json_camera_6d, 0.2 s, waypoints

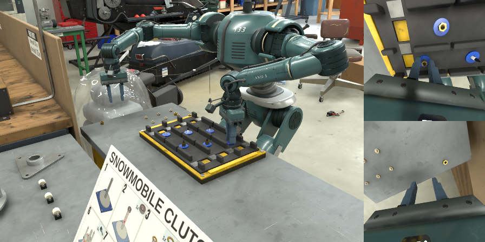R -286 -98 1465, 5 92 40, -95 17 -27, 39. L 172 61 1178, 4 91 40, -25 -38 89, 21. Base. Camera 585, -5 -91 -40
{"right": {"position": [-0.286, -0.098, 1.465], "rotation": [0.317, 0.366, -0.875, -0.947, 0.167, -0.273], "gripper": 0.039}, "left": {"position": [0.172, 0.061, 1.178], "rotation": [-0.967, 0.141, -0.213, -0.252, -0.381, 0.890], "gripper": 0.021}, "base": [0.000, 0.000, 0.000]}

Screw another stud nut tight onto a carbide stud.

{"right": {"position": [-0.286, -0.097, 1.465], "rotation": [0.321, 0.365, -0.874, -0.946, 0.168, -0.277], "gripper": 0.039}, "left": {"position": [0.172, 0.059, 1.177], "rotation": [-0.966, 0.142, -0.214, -0.253, -0.381, 0.889], "gripper": 0.029}, "base": [0.000, 0.000, 0.000]}
